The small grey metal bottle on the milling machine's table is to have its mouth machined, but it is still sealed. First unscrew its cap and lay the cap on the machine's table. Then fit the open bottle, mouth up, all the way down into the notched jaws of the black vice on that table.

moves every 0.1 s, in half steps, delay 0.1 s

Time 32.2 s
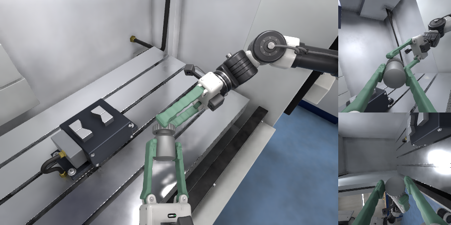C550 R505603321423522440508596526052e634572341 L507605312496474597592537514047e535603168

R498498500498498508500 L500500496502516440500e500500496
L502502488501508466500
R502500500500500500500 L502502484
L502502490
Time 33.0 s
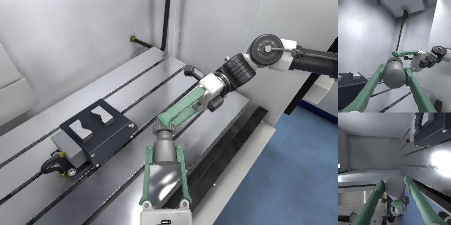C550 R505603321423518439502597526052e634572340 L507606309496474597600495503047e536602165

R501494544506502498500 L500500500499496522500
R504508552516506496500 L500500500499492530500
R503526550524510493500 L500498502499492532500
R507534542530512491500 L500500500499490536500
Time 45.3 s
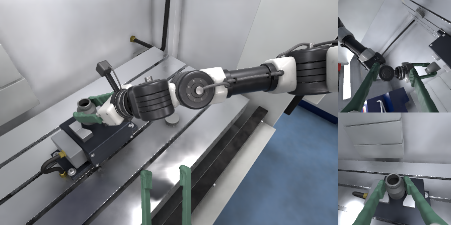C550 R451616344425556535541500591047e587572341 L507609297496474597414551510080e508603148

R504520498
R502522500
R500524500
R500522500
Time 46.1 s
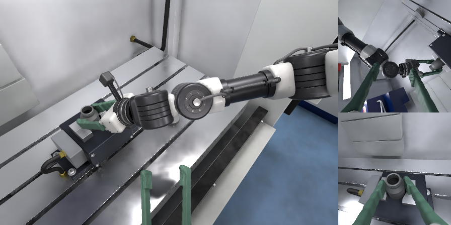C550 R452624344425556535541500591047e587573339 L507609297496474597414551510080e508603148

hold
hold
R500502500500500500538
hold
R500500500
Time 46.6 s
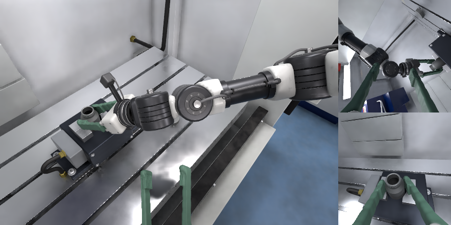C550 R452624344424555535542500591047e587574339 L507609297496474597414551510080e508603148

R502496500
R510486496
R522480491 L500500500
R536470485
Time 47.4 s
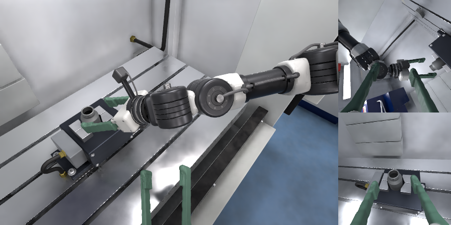C550 R462615339424556535542500591085e596572343 L507609297496474597414551510080e508603148

R561444472e548496509
R553452474e540498505
R541464481e528496505
R522480491
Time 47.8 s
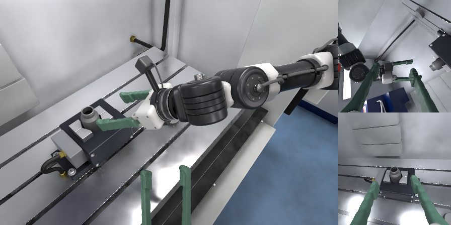C550 R475603333424556534541500591085e607571345 L507609297496474597414551510080e508603148

hold
R500500500
hold
hold
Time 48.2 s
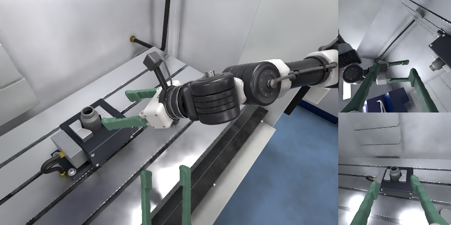C550 R478601332424556535542500591085e609570346 L507609297496475597414551510080e508603148

hold
hold
hold
hold
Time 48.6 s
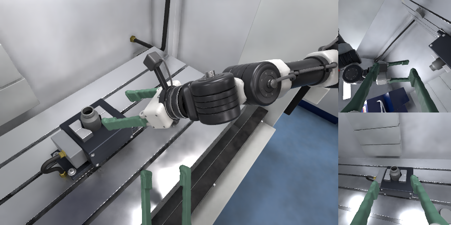C550 R478601332424556535542500591085e609570346 L507609297496474597414551510080e508603148

hold
hold
hold
hold
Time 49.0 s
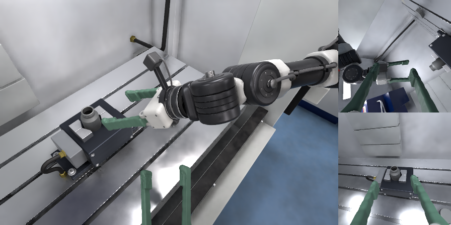C550 R478601332424556535542500591085e609570346 L507609297496474597414551510080e508603148

done
